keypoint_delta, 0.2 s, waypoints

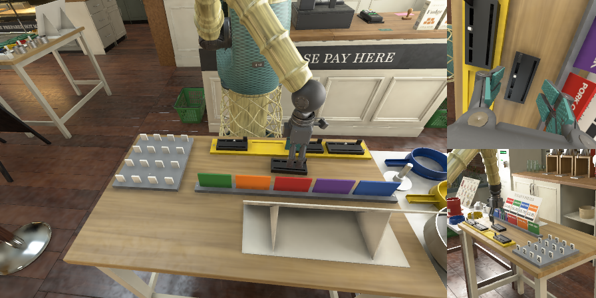R 214 537 515, 0 100 1, -16 1 -99, 74. Base. Camera 1408, -4 69 72, 100 6 0

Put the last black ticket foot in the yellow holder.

R499506500501502499500500499 B500500500
